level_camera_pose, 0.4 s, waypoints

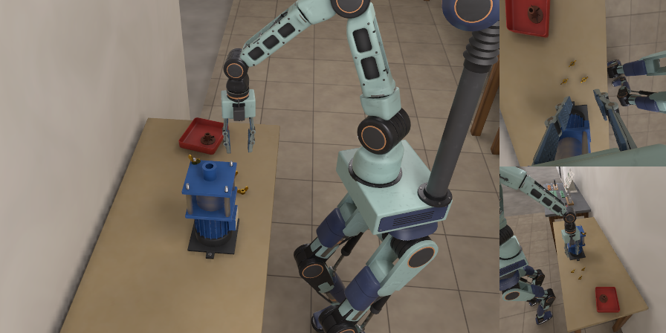R -34 1002 1225, 0 100 0, 100 0 7, 53. Base. Camera 1212, 0 66 75, 100 0 0
R492751556500600500600500507053 B500500500

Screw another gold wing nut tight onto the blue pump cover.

R493790558501600501590499544053
